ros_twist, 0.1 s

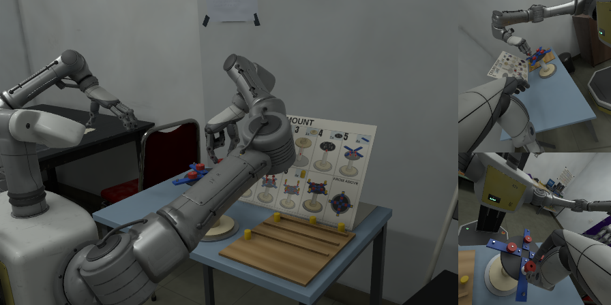R 596 17 203, 0 1 -100, -79 62 1, 8, tips 16 34 134, 17 69 135, 7 48 70, -11 46 62. L 509 448 235, 0 0 -100, -36 93 0, 104, tips 6 35 118, 25 -136 118, 7 -137 118, -12 -138 114. Base. Camera -252 -830 611, 68 66 -31, 68 -73 -5

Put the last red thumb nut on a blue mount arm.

right_twist: {linear: {x: 0.002, y: 0.002, z: -0.018}, angular: {x: 0.00, y: 0.00, z: 0.00}}
right_gripper: {position: 0.000}
right_thumb: {thumb_x: 0.000, thumb_y: 0.000, thumb_z: 0.000}
right_index: {index_x: 0.000, index_y: 0.000, index_z: 0.000}
right_middle: {middle_x: 0.000, middle_y: 0.000, middle_z: 0.000}
right_ring: {ring_x: 0.000, ring_y: 0.000, ring_z: 0.000}
left_twist: {linear: {x: 0.000, y: 0.000, z: 0.000}, angular: {x: 0.00, y: 0.00, z: 0.00}}
left_gripper: {position: 0.104}
left_thumb: {thumb_x: 0.000, thumb_y: 0.000, thumb_z: 0.000}
left_index: {index_x: 0.000, index_y: 0.000, index_z: 0.000}
left_middle: {middle_x: 0.000, middle_y: 0.000, middle_z: 0.000}
left_ring: {ring_x: 0.000, ring_y: 0.000, ring_z: 0.000}
cmd_vel: {linear: {x: 0.000, y: 0.000}, angular: {z: 0.00}}
